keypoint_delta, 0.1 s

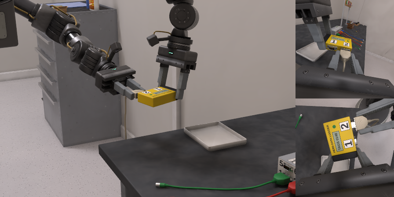R 53 377 1206, -20 97 -16, -65 -1 76, 65. L -42 379 1207, 63 25 -73, -76 1 -65, 30. Camera 517, -1 31 95, 100 2 0

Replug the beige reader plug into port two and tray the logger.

R496499503488501510506500499 L506500494523498519478499481
